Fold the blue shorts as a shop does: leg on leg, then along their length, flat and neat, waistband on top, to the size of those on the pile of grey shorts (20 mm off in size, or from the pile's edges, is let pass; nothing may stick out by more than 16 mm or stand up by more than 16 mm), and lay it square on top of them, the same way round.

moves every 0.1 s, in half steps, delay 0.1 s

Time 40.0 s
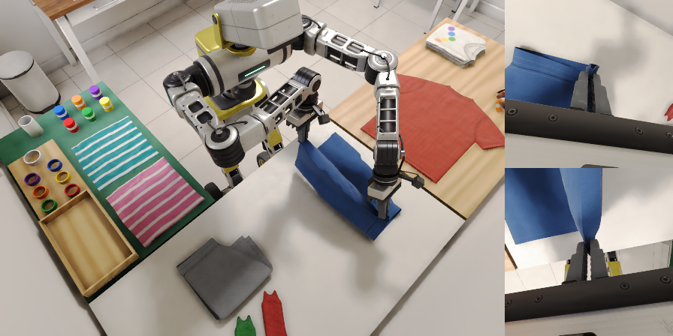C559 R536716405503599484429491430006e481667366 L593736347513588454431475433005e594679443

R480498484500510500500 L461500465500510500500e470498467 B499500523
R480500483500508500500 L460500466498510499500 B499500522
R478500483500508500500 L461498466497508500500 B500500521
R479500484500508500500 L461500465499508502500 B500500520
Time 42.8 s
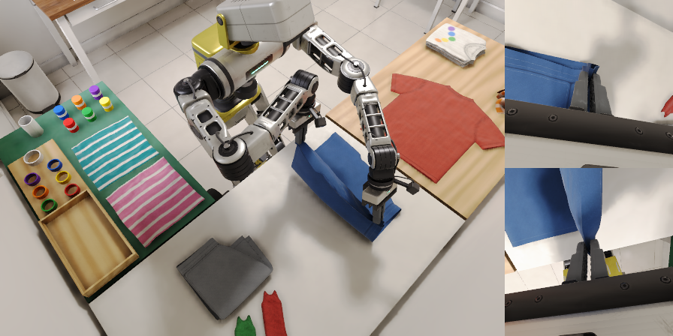C559 R534716404502599484426491433006e486668357 L589736343511588453428475435005e574684440

hold
hold
hold
hold
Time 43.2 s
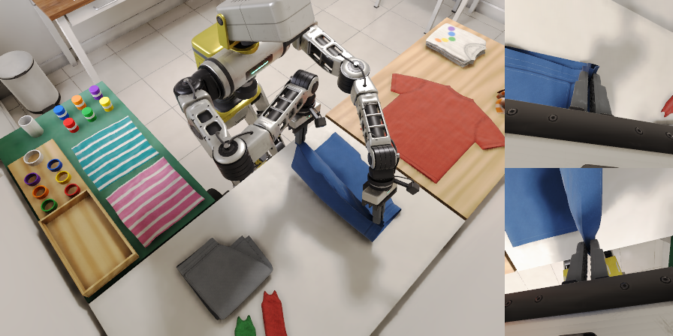C559 R534716404502599484426491433006e486668357 L589736343511588453428475435005e574684440

R507502507 L503502503499500501500
R514506514 L507504507
R520510517 L513504510497500503500
R523512520501500501500 L513506510496500504500
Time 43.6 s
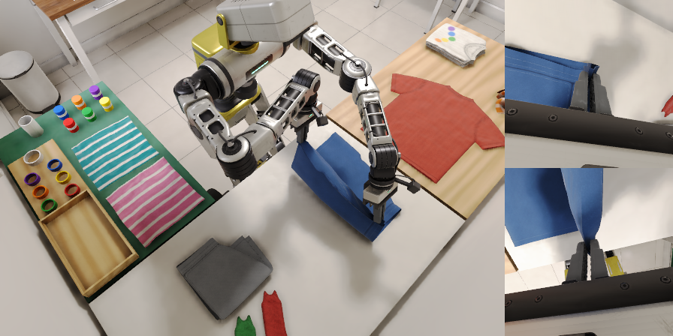C559 R536717406502599484426491433006e488668358 L590736344510588453428474435005e575684441

R525512523503500500500 L514508511496500504500
R528514526 L514508514496500504500
R530518527 L517508514496500504500
R531522528501500501500 L518510516494500506500
